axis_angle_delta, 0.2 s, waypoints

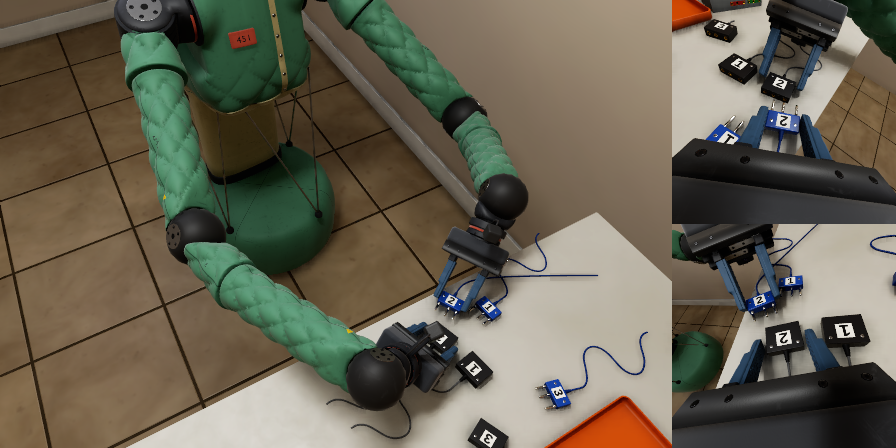R 1019 -114 21, -18 79 -59, 97 23 1, 57. L 972 -38 31, 34 -75 -56, -91 -41 0, 44. Camera 1292 -492 915, -52 33 -79, 54 84 -1

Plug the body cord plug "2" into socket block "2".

right position: 0.0 0.2 -0.2
left position: 0.0 0.0 0.0; gripper: 3.4
